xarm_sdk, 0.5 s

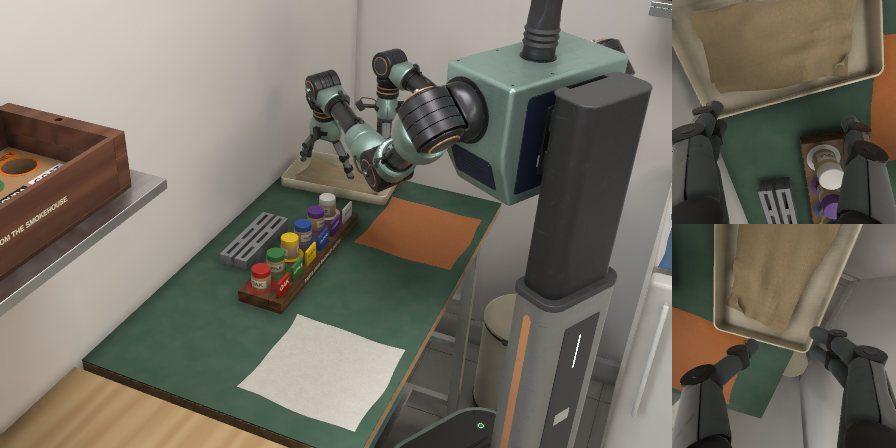R 610 -92 109, -4 6 -100, 81 -59 -7, 56, tips 0 -37 145, 12 36 147, -12 36 147. L 623 85 104, 8 -12 -99, -96 -29 -4, 126, tips 0 75 146, 12 -74 146, -12 -74 147. Base. Camera -906 1147 1106, 69 -49 -54, -57 -82 2
right.set_servo_cartesian([610.2, -92.0, 108.6, -176.2, -1.1, 53.7])
right.set_gripper_position(380)
right.move_thumb(0.0, -37.2, 145.3)
right.move_index(11.5, 36.1, 146.7)
right.move_middle(-11.5, 36.4, 146.5)
left.set_servo_cartesian([622.5, 84.9, 103.7, -177.5, -8.2, -73.4])
left.set_gripper_position(850)
left.move_thumb(0.0, 74.8, 145.7)
left.move_index(11.5, -73.9, 146.5)
left.move_middle(-11.5, -73.6, 146.9)
base.move(0.0, 0.0, 0.0)

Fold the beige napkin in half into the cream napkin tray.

right.set_servo_cartesian([606.8, -97.2, 121.0, -178.2, -0.9, 71.7])
right.set_gripper_position(382)
right.move_thumb(0.0, -37.3, 145.2)
right.move_index(11.5, 36.5, 146.1)
right.move_middle(-11.5, 36.8, 146.2)
left.set_servo_cartesian([614.0, 94.8, 117.8, -178.0, -4.3, -81.7])
left.move_thumb(0.0, 74.5, 146.0)
left.move_index(11.5, -73.6, 146.3)
left.move_middle(-11.5, -73.9, 146.8)
base.move(0.0, -0.1, 0.0)
